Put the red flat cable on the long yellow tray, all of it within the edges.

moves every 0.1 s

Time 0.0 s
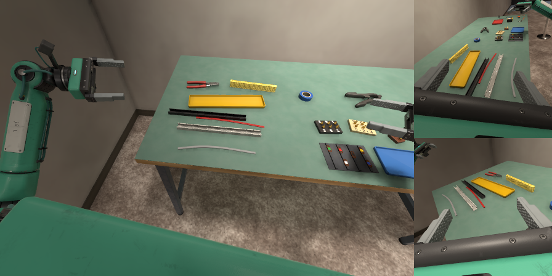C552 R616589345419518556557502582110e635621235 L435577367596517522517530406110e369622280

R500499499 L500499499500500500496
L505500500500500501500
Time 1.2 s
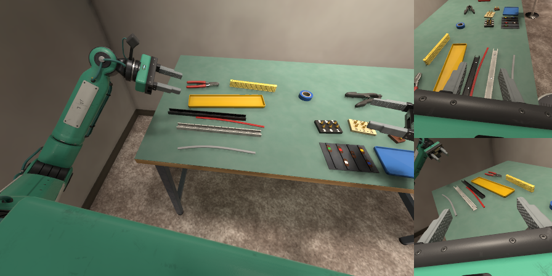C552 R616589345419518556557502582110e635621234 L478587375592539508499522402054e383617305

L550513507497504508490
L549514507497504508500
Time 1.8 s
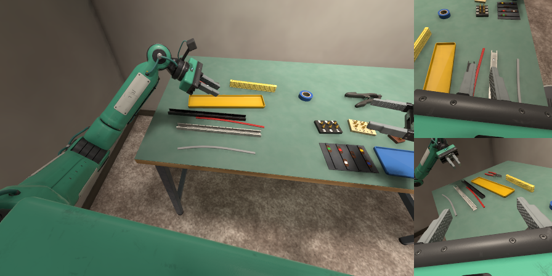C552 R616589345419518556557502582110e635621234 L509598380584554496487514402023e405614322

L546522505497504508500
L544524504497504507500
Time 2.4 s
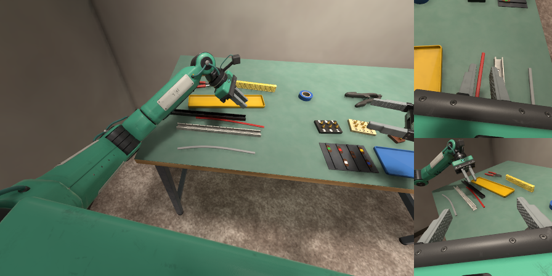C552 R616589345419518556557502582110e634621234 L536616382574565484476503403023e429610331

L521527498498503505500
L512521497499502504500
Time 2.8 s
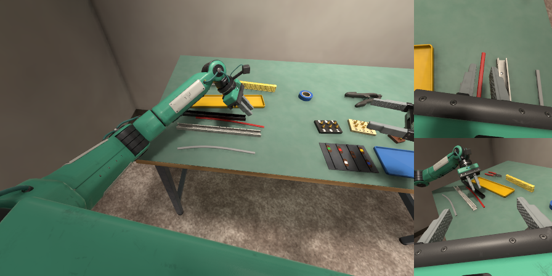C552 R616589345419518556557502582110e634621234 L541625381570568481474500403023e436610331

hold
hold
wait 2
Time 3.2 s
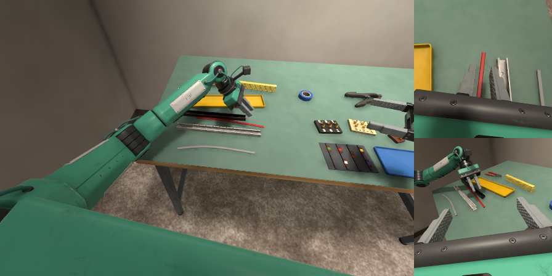C552 R616589345419518556557502582110e634621234 L542625381570569481474500403023e436610331

hold
L498498499
hold
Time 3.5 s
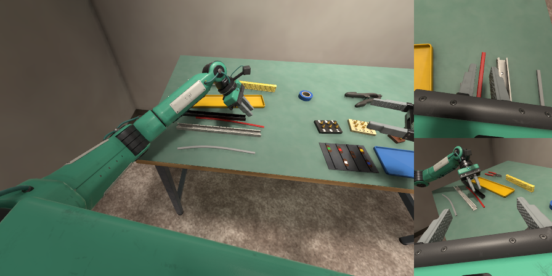C552 R616589345419518556557502582110e634621234 L541625381570569481474500403023e436610331

L498498499
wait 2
L503502496e507503498
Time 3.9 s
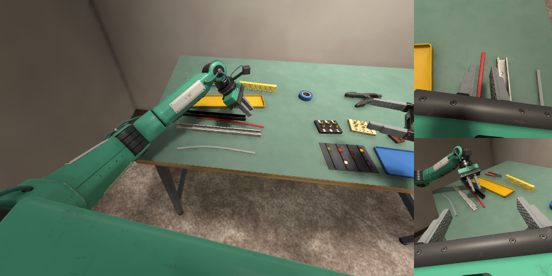C552 R616589345419518556557502582110e634621234 L541625381570569481474500403023e436610331

L507507494
L508516493
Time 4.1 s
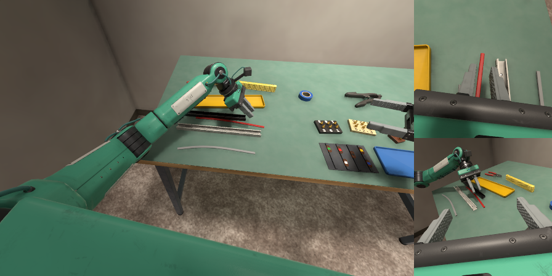C552 R616589345419518556557502582110e634621234 L543626380570569481474500403023e437612330

L505523495
L503525497
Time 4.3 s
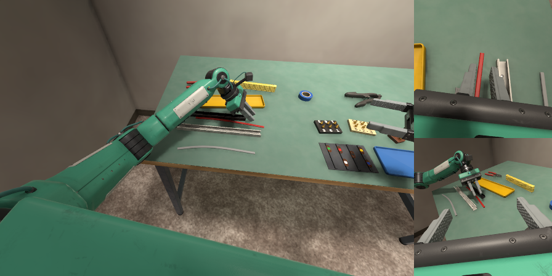C552 R616589345419518556557502582110e634621234 L544630379570569481474500403023e438613329

L501522498
L499518499
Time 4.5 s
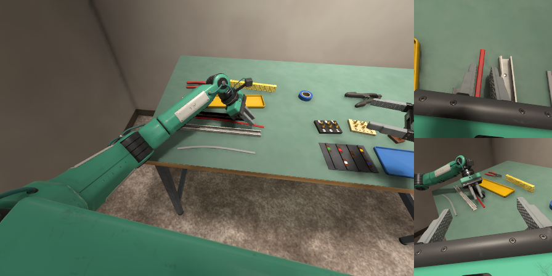C552 R616589345419518556557502582110e634621234 L545636379570569481474500403023e438615328

L499514499
L499509499
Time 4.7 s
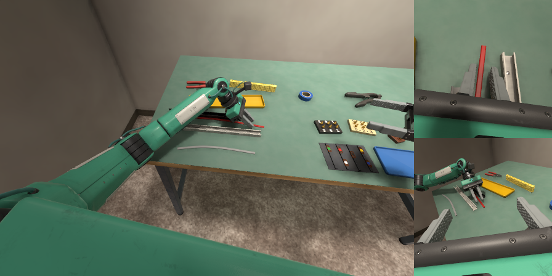C552 R616589345419518556557502582110e634621234 L545639379570569481474500403023e438616327

L499505500
L499503500
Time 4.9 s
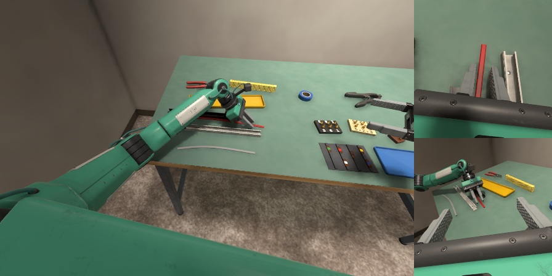C552 R616589345419518556557502582110e634621234 L545640379570568481474500403023e439616327

hold
L499503500500499501477
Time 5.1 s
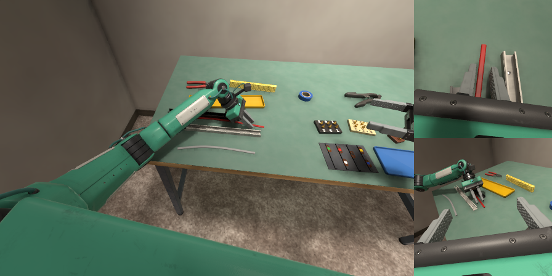C552 R616589345419518556557502582110e634621235 L545641379570568481474500403023e439616327

hold
hold
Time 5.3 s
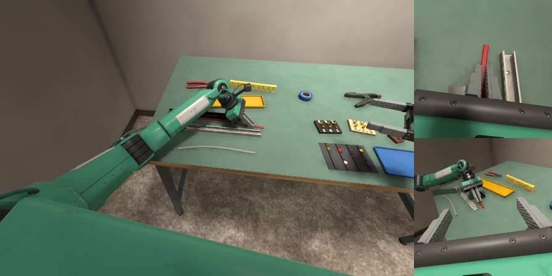C552 R616589345419518556557502582110e634621235 L545641379570569481474500403007e439616327

L499503502501500500500
hold
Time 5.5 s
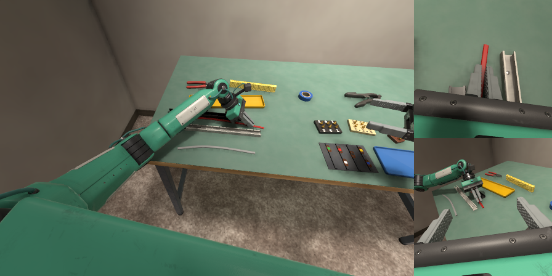C552 R616589345419518556557502582110e634621235 L545641379570569481474500403007e439616327

L499503501
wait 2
L499500501
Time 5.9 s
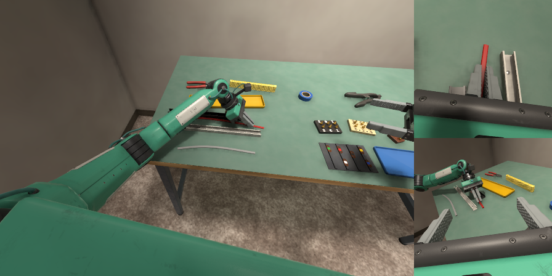C552 R616589345419518556557502582110e634621235 L545640379570569481474500404007e439616327

L499496501
L499488501
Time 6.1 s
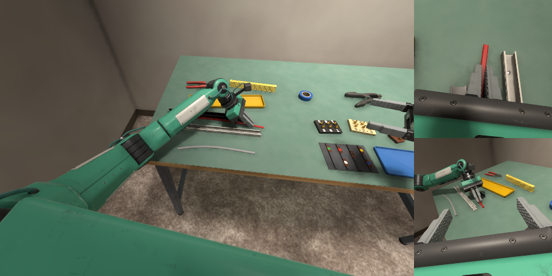C552 R616589345419518556557503582110e634621234 L545640379570569481474500403006e438616327

L499479500
L499473503
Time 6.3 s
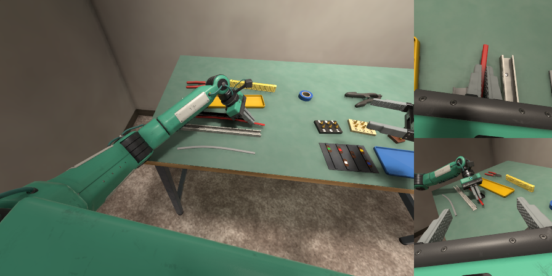C552 R616589345419518556557502582110e634621234 L545635379570569482474500403006e438615328

L499471510500499500500e508487509
L499474524500497500500
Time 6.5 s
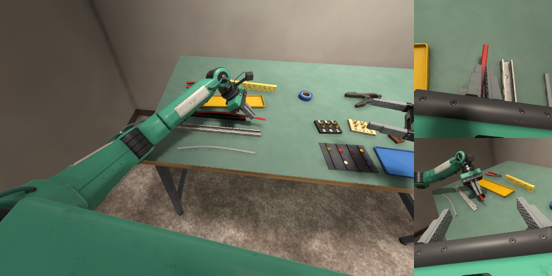C552 R616589345419518556557502582110e634621234 L545631381570569482475500403006e439612330

L499479535500494500500
L498485543500493499500
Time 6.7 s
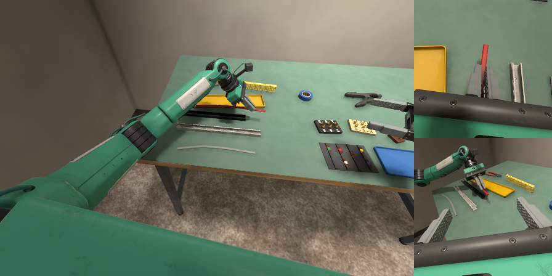C552 R616589345419518556557502582110e634621234 L545626388571569484478500402006e442608333

L498490544500492499500
L498495543500492500500
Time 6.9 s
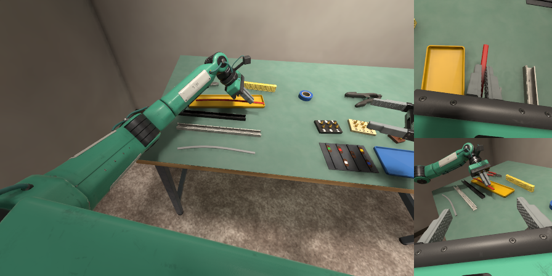C552 R616589345419518556557502582110e634621234 L545624400572568489485499401006e445603335

L498499541501493500500
L498502535501494500500
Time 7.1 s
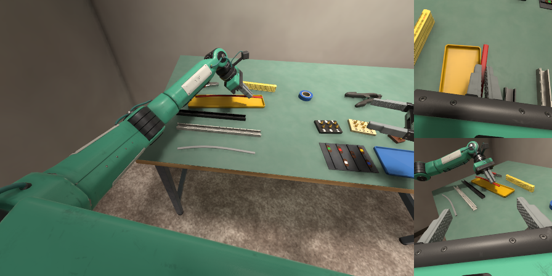C552 R616589345419518556557502582110e634621234 L544625408573568492489500401006e449597337

L498503528501495500500
L498503519501496500500
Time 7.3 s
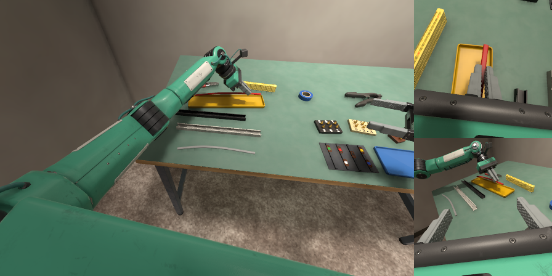C552 R615589345419518556557502582110e634621234 L544626414573568494492500400006e453593338

L498503511
L498502504
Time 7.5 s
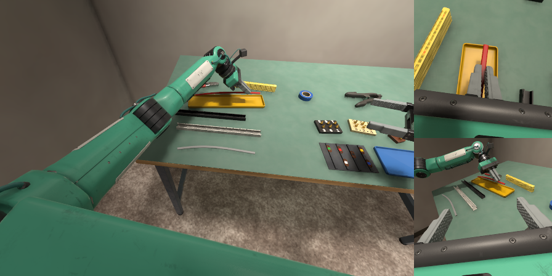C552 R615589345419518556557502582110e634621234 L544626416573568495493500400006e455591339

hold
hold
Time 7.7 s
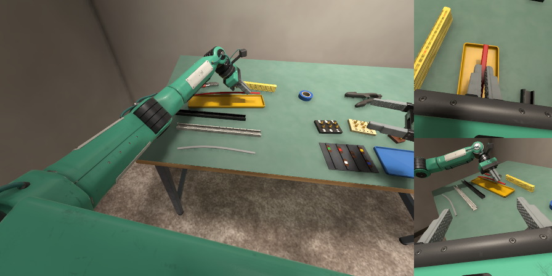C552 R615589344419518556557502582110e634621234 L544627416573568496494500400006e455591339

hold
hold
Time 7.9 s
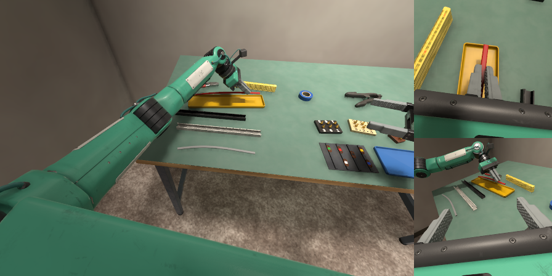C552 R615589344419518556557502582110e634621234 L544627416573568496494500400006e455591339

hold
L498505499
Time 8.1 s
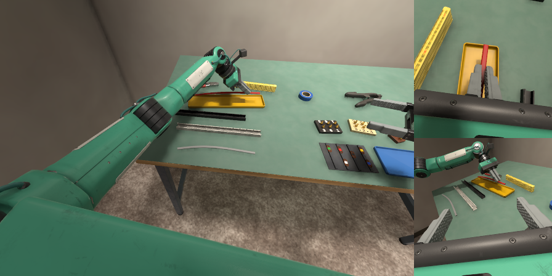C552 R616589344419518556557502582110e634621234 L544627416573568496494500400006e455591339

L498512499
L498518498
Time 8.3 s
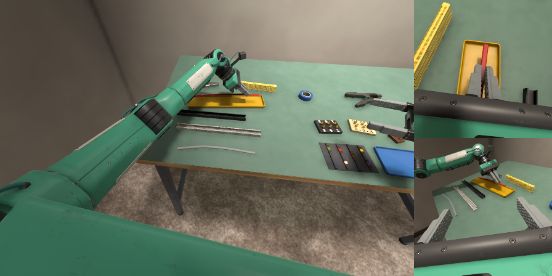C552 R616589345419518556557502582110e634621234 L544630416573568495494500400006e456591339

L498520498
L498519498
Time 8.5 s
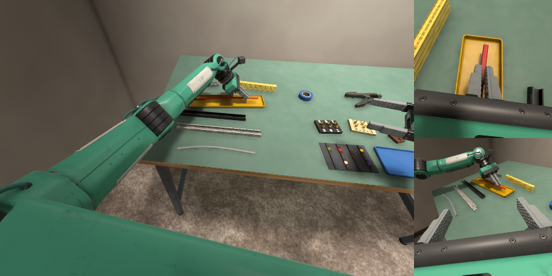C552 R615589345419518556557502582110e634621234 L544634416573568495494500400006e457593338

L498515498
L498509498
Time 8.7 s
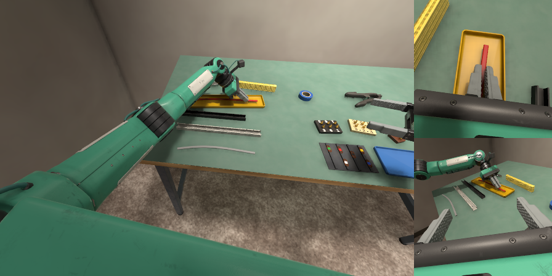C552 R615589345419518556557502582110e634621234 L544638416573569495494500400006e457593337

L498505499
hold
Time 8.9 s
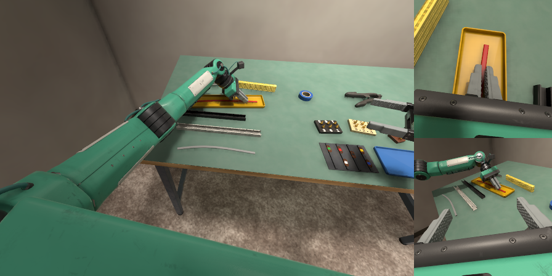C552 R615589345419518556557502582110e634621234 L544639416573568495494500400006e458594337

hold
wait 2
L498499498
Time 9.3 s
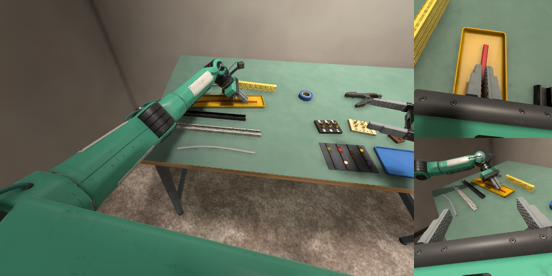C552 R615589345419518556557502582110e634621234 L544639416573568496494500400006e458594337

hold
hold
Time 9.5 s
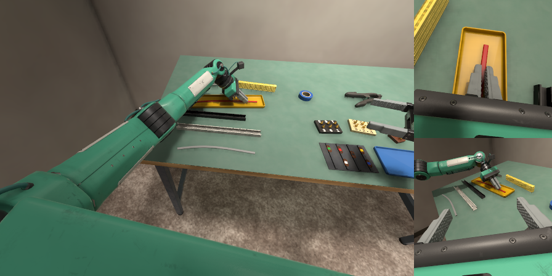C552 R615589345419518556557502582110e634621234 L544639416573568496494500400006e458594337

L498498498
hold
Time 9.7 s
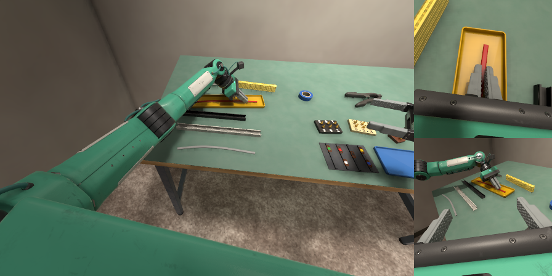C552 R615589345419518556557502582110e634621234 L544639416573568496494500400006e458594337

hold
L499499498500500499521
